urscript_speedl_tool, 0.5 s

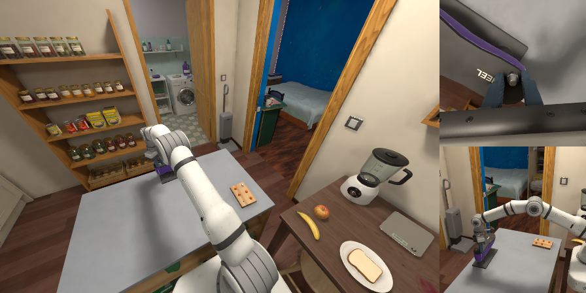R -374 641 657, 0 100 -1, -39 -1 -92, 25. Base. Camera 791, 0 61 79, 100 0 0

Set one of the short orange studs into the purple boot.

speedl(in_tool([0.021, -0.004, -0.057, 0.00, 0.00, -0.12]), a=5)
rq_move(197)
set_base([0.000, 0.000, 0.000])
